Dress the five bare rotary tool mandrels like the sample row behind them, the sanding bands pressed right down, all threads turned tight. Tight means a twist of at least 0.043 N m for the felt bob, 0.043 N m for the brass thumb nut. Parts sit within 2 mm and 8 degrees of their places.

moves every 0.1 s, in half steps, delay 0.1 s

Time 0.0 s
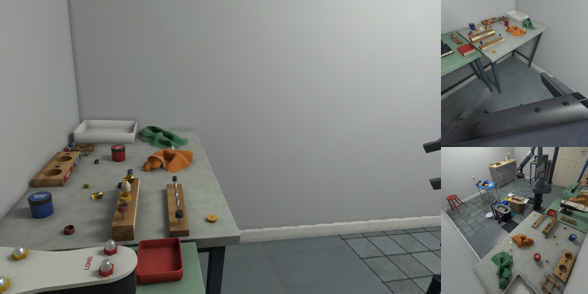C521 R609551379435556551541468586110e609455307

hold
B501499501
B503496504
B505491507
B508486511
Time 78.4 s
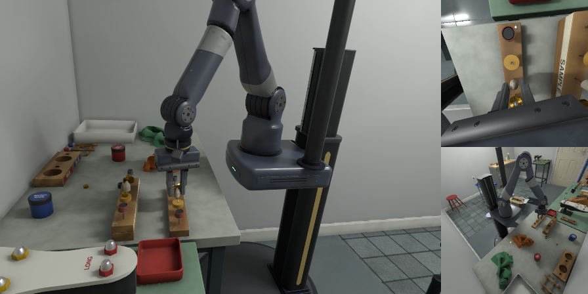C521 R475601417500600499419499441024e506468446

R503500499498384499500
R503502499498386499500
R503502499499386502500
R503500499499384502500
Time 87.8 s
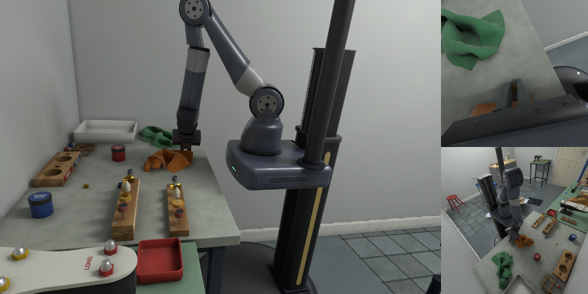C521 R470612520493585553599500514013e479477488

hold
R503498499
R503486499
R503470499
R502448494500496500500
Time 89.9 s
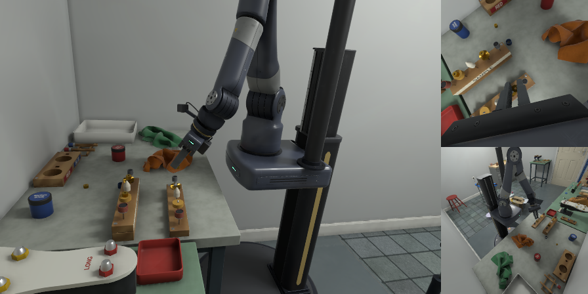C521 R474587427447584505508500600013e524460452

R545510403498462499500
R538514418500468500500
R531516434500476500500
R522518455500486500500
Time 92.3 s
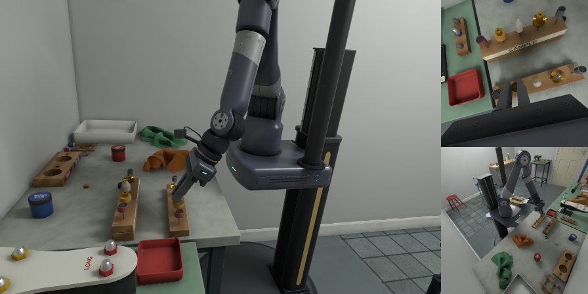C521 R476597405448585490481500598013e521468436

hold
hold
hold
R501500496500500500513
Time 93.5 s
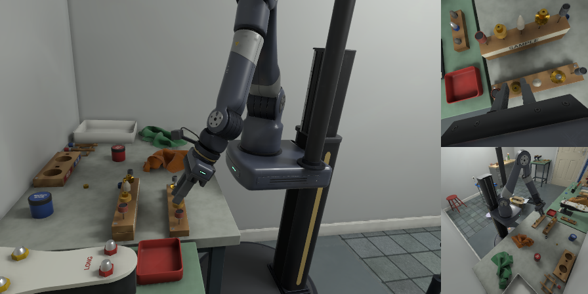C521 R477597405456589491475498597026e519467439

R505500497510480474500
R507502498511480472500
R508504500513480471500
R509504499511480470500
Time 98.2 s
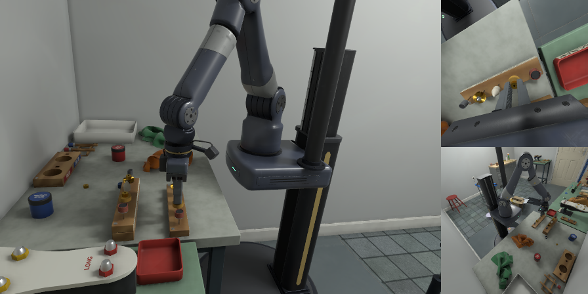C521 R478599405501600501485501401014e509470441

R502500501501608503500
R502500501502582501500
R502500501502552501500
R503500499502540501500
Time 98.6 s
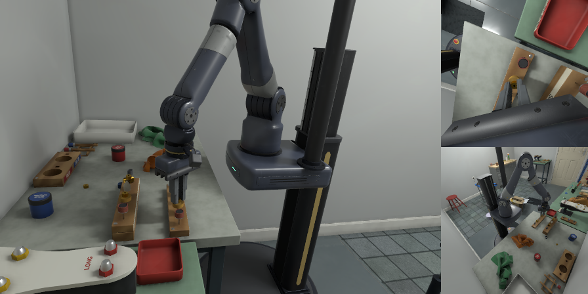C521 R478599405501600500430501429014e509470441

R503500499502538501500
R503500499500536500500
R503500499499542502500
R503500499501568503500
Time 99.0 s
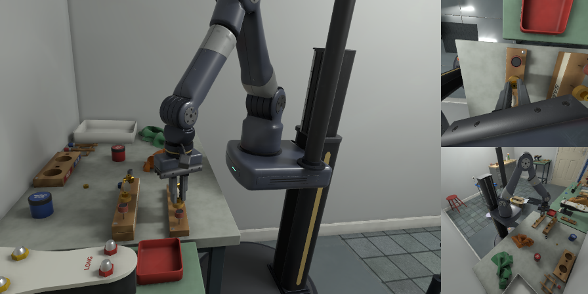C521 R478599405500600500412501453014e509470441

R503500499502596501500
R503500499501608503500
R503500499501604503500
R503500499499566502500
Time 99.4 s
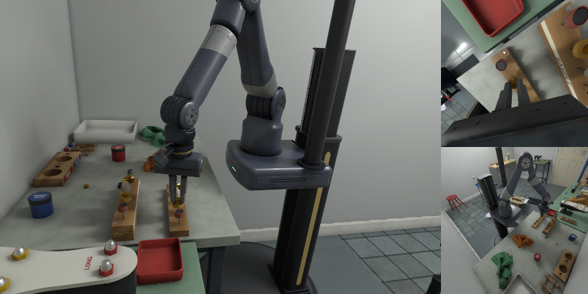C521 R478599405500600501403500526014e509470441

R503500499500524500500
hold
hold
R503500499500450500510
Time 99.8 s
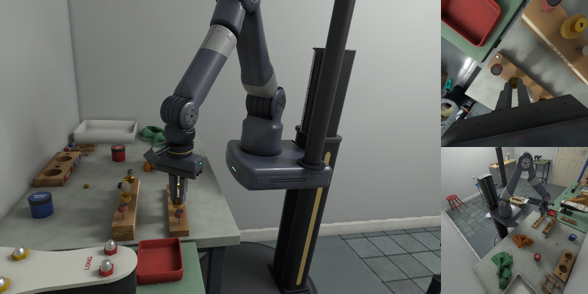C521 R478599405500600500407500536014e509470441

R503502499500400500507
R503502499499384497500
R502500501499382497500
R502500501498382499500
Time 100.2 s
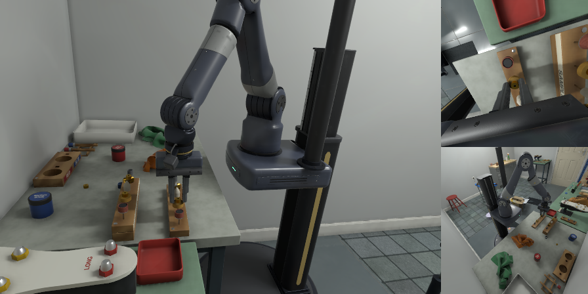C521 R478599405501600500410501457021e509470441

R503500499500382500500
R503500499501382498500
R503500499501380498500
R503500499499382497500
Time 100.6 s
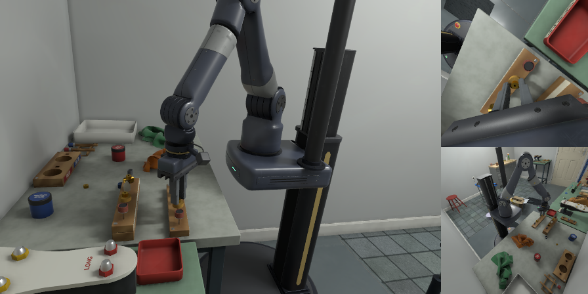C521 R478599405501600501478501403021e509470441

R503500499499382497500
R501502498500380500500
R501502498500382500500
R503500499499382497500
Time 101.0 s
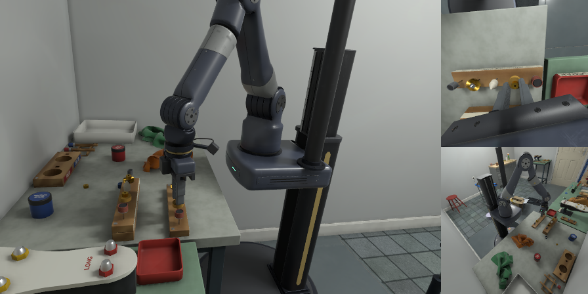C521 R478599405500600501562501421021e509470441

R503500499499380497500
R503500499500382500500
R503500499500382500500
R503500499499380497500
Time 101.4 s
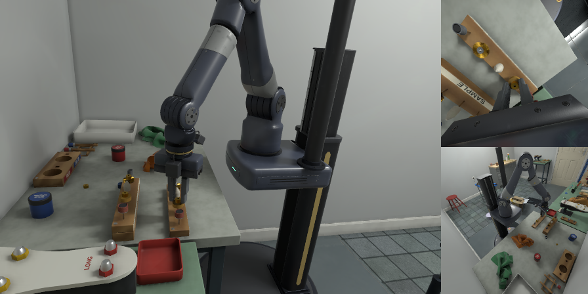C521 R478599405500600501600500499021e509470441

R503500499499380497500
R503500499500382500500
R503500499500382500500
R503502499500380500500
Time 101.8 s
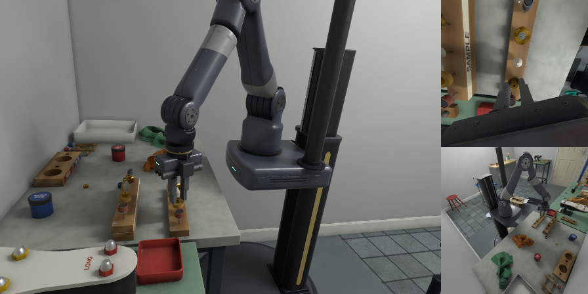C521 R478599405500600501563499578021e509470441

R501502498499382497500
R503500499499384497500
R503500499500398500488
R503500499500480500500
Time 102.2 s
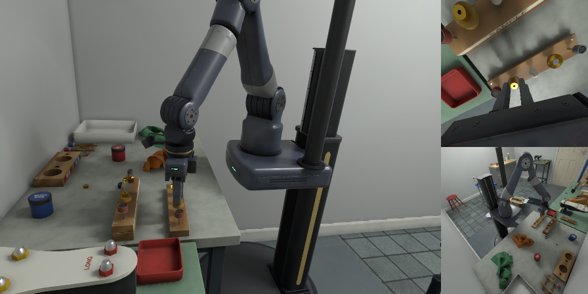C521 R478599405500600500492500600020e509470441

R503500499500570500500
R502500501501612503500
R502500501501620503500
R502500501501618503496
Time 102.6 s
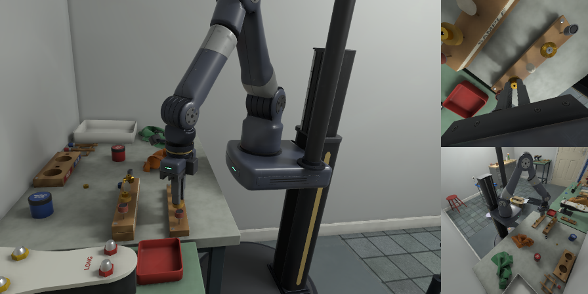C521 R478599405500600500549500587013e509470441

R502500501502618501504
R502500501502618501500
R502500501501618503500
R502500501501618503500
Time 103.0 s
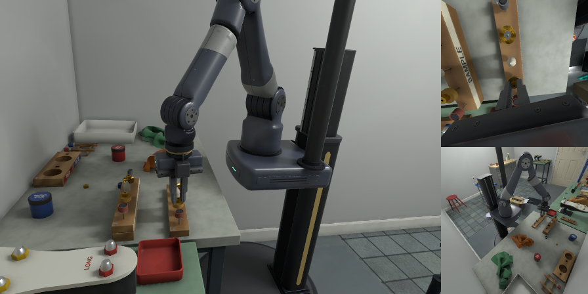C521 R478599405500600500599500516013e509470441

R502500501502618501500
R502500501502618501500
R502500501502618501500
R502500501502618501500
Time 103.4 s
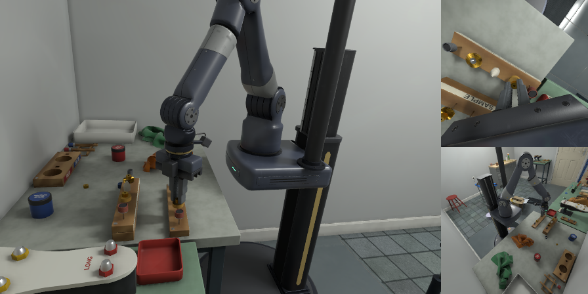C521 R478599405501600500574500433013e509470441

R502500501501618503500
R502500501503620503500
R502500501502618501500
R502500501502618501500
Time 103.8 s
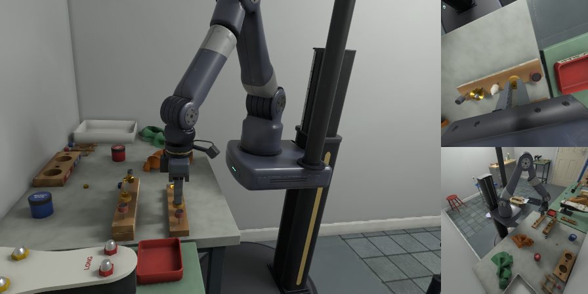C521 R478599405501600500494500400013e509470441

R502500501501618503500
R502500501501618503500
R503500499502618501500
R503500499502620501500
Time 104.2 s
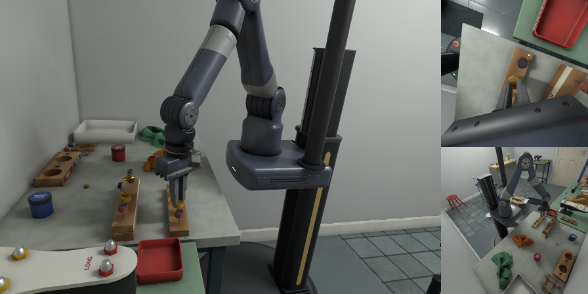C521 R478599405501600500418501443013e508470441

R503500499501618503500
R502500501501618503500
R502500501501612503500
R502500501502570501500
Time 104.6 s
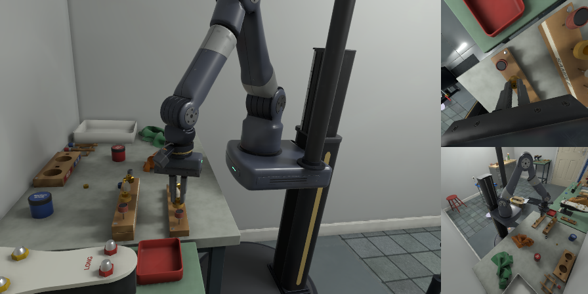C521 R478599405500600500403500526013e509470441

R503500499502524501500
hold
hold
R503500499500450500510
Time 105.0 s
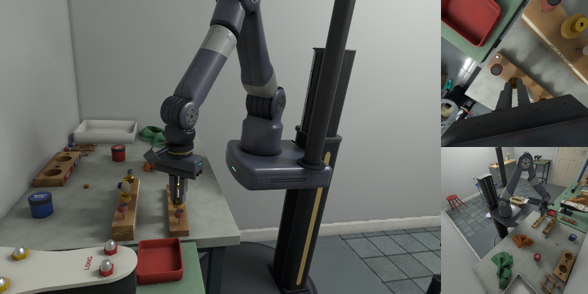C521 R478599405500600500407500536013e509470441

R503500499500400500508
R503500499501382498500
R503502499499380497500
R503502499499382497500
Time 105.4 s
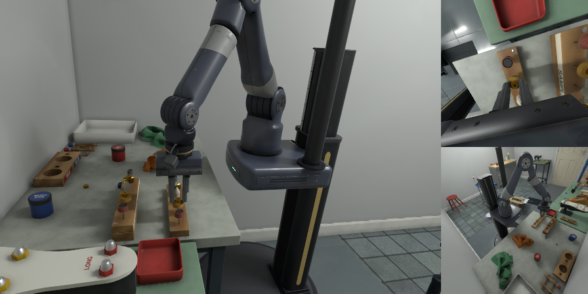C521 R478599405501600501410501457021e509470441

R502500501498382499500
R503500499500380500500
R503500499501380498500
R503500499501382498500
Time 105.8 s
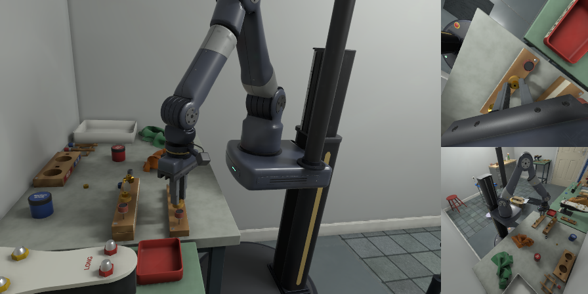C521 R478599405500600501467501406021e509470441

R501500498499382497500
R501500498499382497500
R503500499498382499500
R503500499498382499500
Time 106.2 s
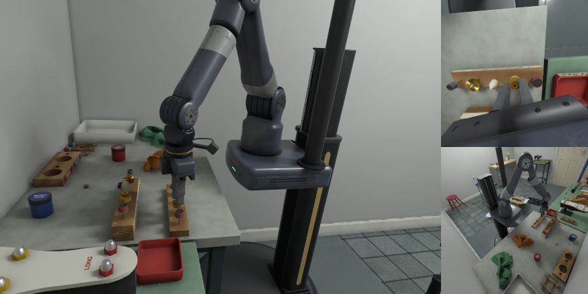C521 R478599405501600501552500415021e508470441

R503500499500380500500
R503502499500382500500
R503502499501384498500
R503500499501382498500
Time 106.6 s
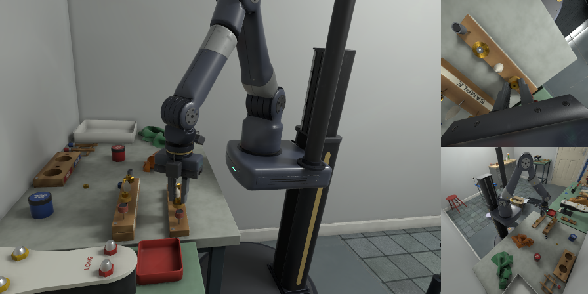C521 R478599405500600501599500488021e509470441

R503500499500382500500
R503500499498380499500
R503500499499382497500
R501500498501382498500
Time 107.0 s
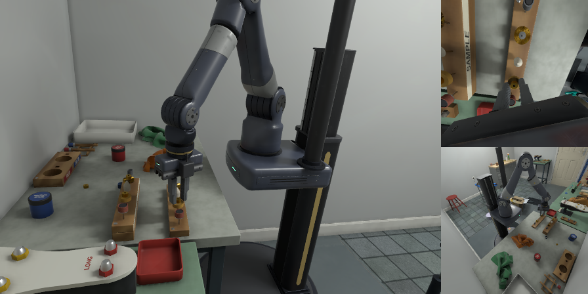C521 R478599405500600501563499578021e509470441

R501500498500382500500
R503502499498382499500
R503500499498398499487
R503500499500480500500
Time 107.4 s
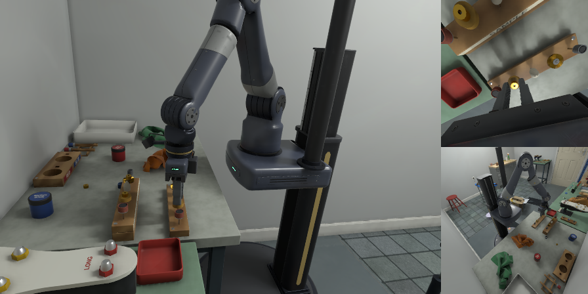C521 R478599405500600500484500599021e509470441

R503500499502568501500
R502502501502612501500
R502502501501618503500
R502502501501618503500
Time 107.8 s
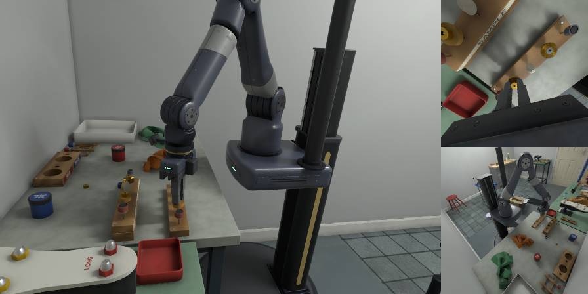C521 R478599405500600500549500587014e509470441

R502502501502618501504
R502502501502620501500
R502500501501618503500
R503500499501618503500
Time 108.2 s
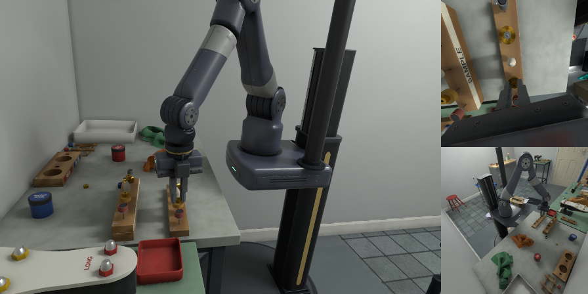C521 R478599405500600500599500516014e509470441

R503500499502612501500
R502500501502586501500
R502500501502558501500
R502500501501542503500
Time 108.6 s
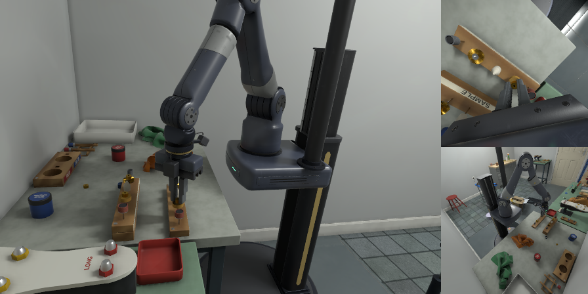C521 R478599405501600501590500456014e509470441

R502500501501538503500
R502500501502538501500
R502500501500544500500
R502500501501572503500
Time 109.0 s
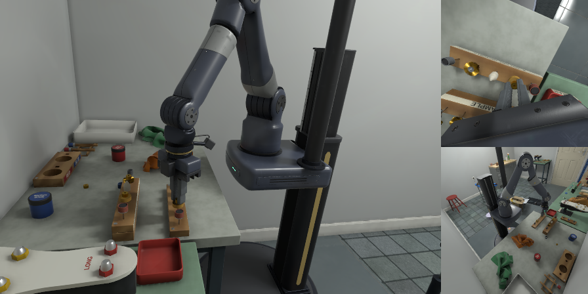C521 R478599405501600501569500428014e509470441

R502500501501602503500
R502500501502616501500
R502500501502618501500
R502500501501618503500
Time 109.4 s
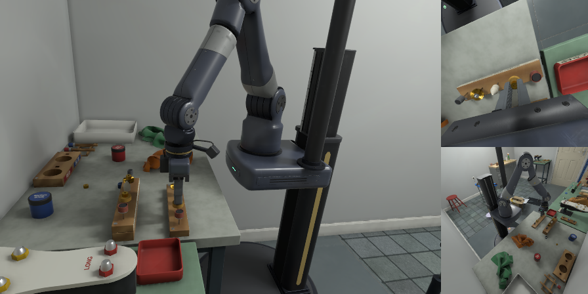C521 R478599405501600501494501400014e508470441

R502500501501618503500
R502500501501620503500
R502500501502620501500
R502500501502618501500
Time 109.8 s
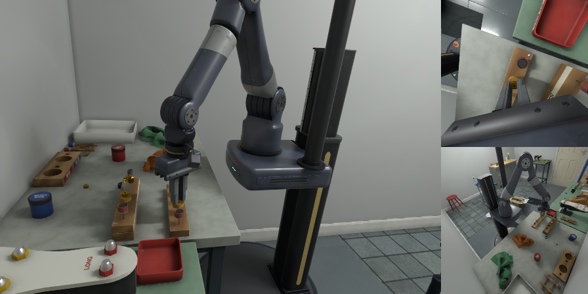C521 R478599405501600500418501442014e508470441

R502500501501612503500
R502500501501586503500
R502500501502556501500
R502500501502542501500
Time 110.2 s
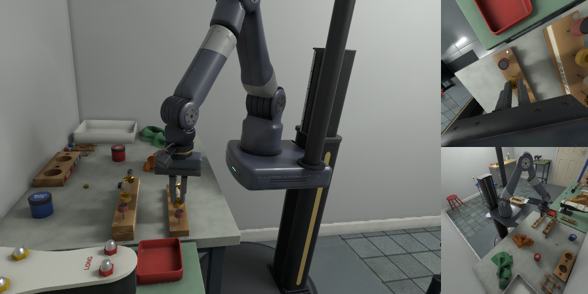C521 R478599405500600500400500504014e509470441

R502500501502538501500
R502500501502538501500
R502500501502536501500
R502500501502522501500
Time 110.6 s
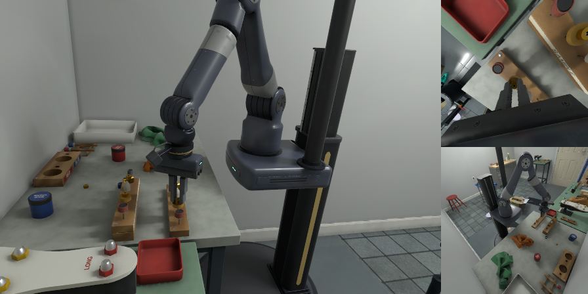C521 R478599405501600500405500532014e509470441

R502500501500508500500
hold
hold
R502502501502450501510
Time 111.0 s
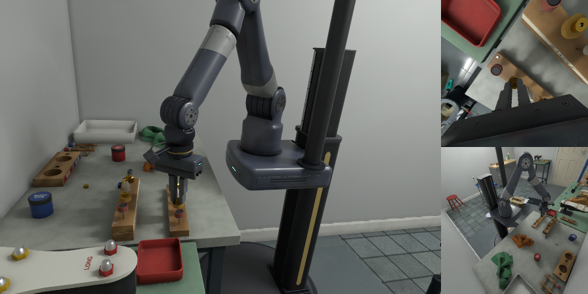C521 R478599405501600500407501536014e508470441

R502502501500402500507
R503500499498386499500
R503500499500384500500
R503500499501386498500
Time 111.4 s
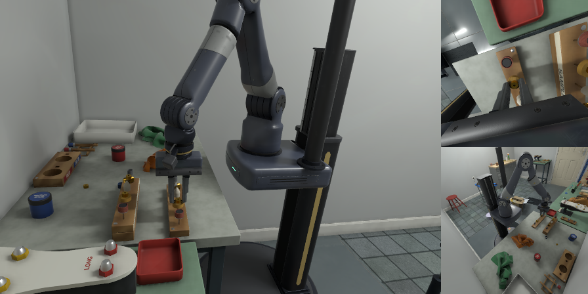C521 R478599405500600500409500459021e509470441

R503500499501384498500
R503500499499384497500
R503500497499384497500
R501502498498386499500
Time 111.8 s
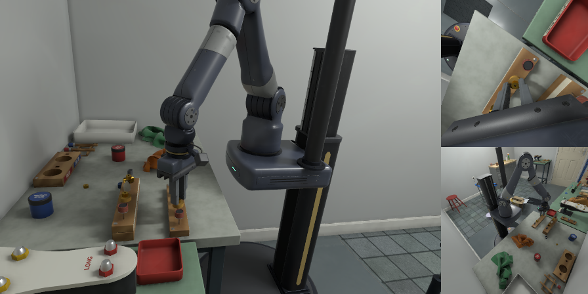C521 R478599405501600501472501404021e508470441

R503502499500386500500
R503500499500386500500
R503500499501384498500
R503500499501386498500
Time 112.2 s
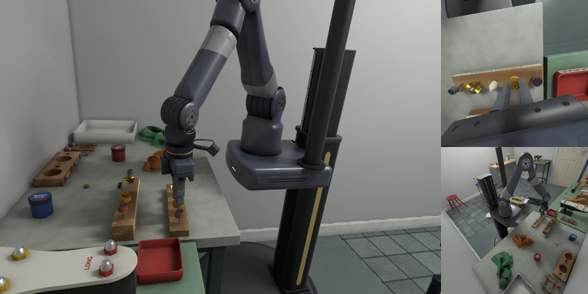C521 R478599405500600501555501416021e509470441

R503500499499384497500
R501500498498384499500
R501500498500384500500
R503500499501386498500
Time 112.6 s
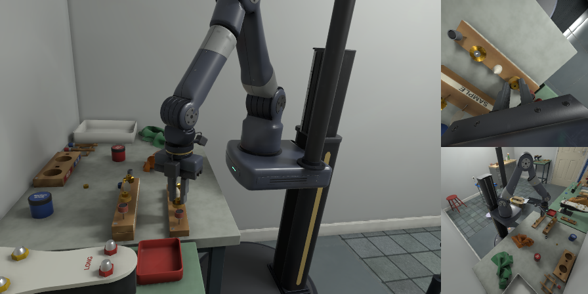C521 R478599405500600501599500488021e509470441

R503500499501386498500
R503500499498384499500
R503500499498400499488
R502502501500482500500
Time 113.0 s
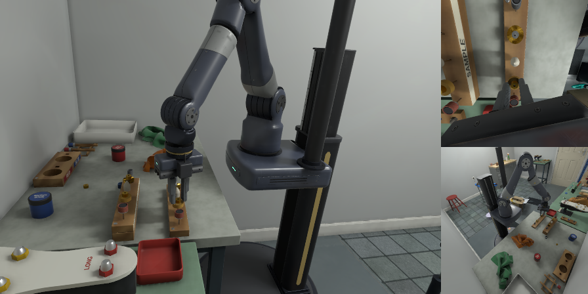C521 R478599405500600500576500565021e509470441

R503502499502568501500
R503502499502608501500
R503500499501616503500
R503500499501618503496
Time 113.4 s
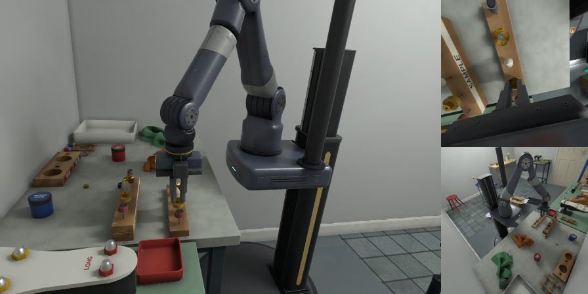C521 R478599405500600501600500503013e509470441

R503500499501616503504
R503500499501616503500
R503500499499616502500
R503500499499618502500
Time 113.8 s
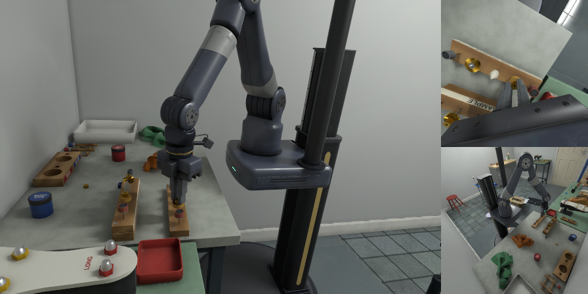C521 R478599405500600501574501433013e509470441

R501500498501616503500
R501500498502614501500
R500500500501616503500
R500500500501618503500
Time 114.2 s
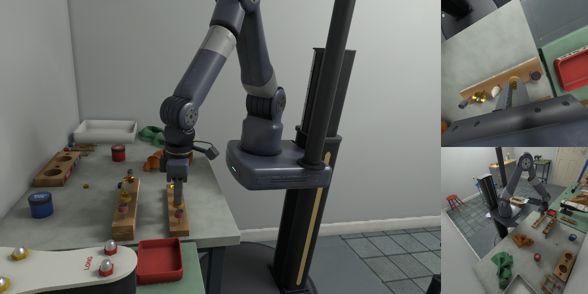C521 R478599405501600501485501401013e508470441

R502500501501618503500
R502500501501616503500
R502500501501610503500
R502500501502568501504
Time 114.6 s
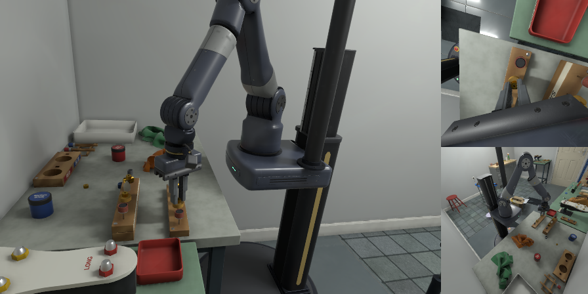C521 R478599405500600500416500446014e509470441

hold
hold
hold
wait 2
R503500499500518500500
